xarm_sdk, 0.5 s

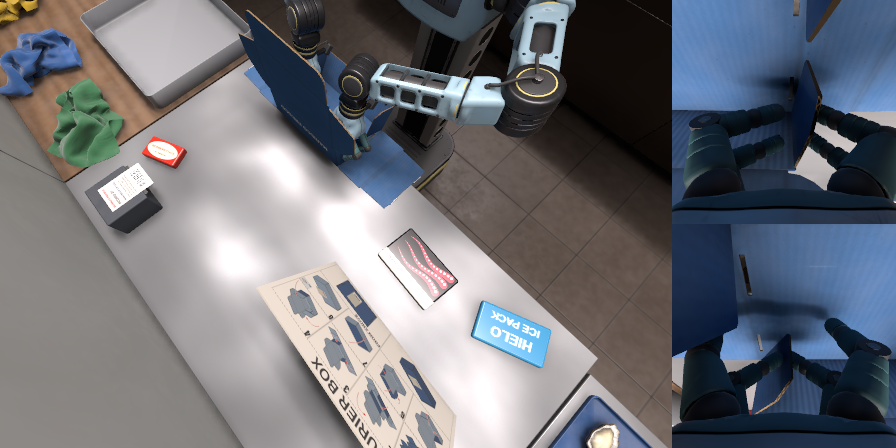R 456 -99 854, 19 0 -98, -2 100 0, 103, tips 19 -69 130, 19 50 131, -19 8 122, -19 -8 121. L 497 111 865, 21 0 -98, -1 100 0, 19, tips 19 28 112, 19 -7 109, -19 -7 109, -19 30 115. Base. Camera 790 436 1577, -19 -24 -95, -74 67 -2
right.set_servo_cartesian([456.3, -98.7, 854.2, -179.9, 11.0, -179.0])
right.set_gripper_position(785)
right.move_thumb(18.8, -69.1, 130.2)
right.move_index(18.6, 50.2, 131.1)
right.move_middle(-18.6, 8.4, 121.9)
right.move_ring(-18.6, -8.3, 121.2)
left.set_servo_cartesian([497.3, 111.1, 864.8, -179.8, 12.3, -179.1])
left.set_gripper_position(142)
left.move_thumb(18.6, 27.6, 111.9)
left.move_index(18.6, -7.2, 109.1)
left.move_middle(-18.6, -7.1, 109.0)
left.move_ring(-18.6, 30.2, 114.7)
base.move(0.0, 0.0, 0.0)

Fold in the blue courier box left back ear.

right.set_servo_cartesian([456.5, -98.9, 854.3, -179.8, 5.0, -179.0])
right.set_gripper_position(783)
right.move_thumb(18.7, -69.1, 130.2)
right.move_index(18.6, 50.6, 131.1)
right.move_middle(-19.6, -1.0, 116.7)
right.move_ring(-18.6, 3.3, 115.3)
left.set_servo_cartesian([503.8, 133.8, 864.8, -179.9, 12.0, -179.1])
left.set_gripper_position(0)
left.move_thumb(18.6, 8.4, 99.8)
left.move_index(18.6, 10.6, 96.0)
left.move_middle(-18.6, 10.7, 95.9)
left.move_ring(-18.6, 4.5, 97.6)
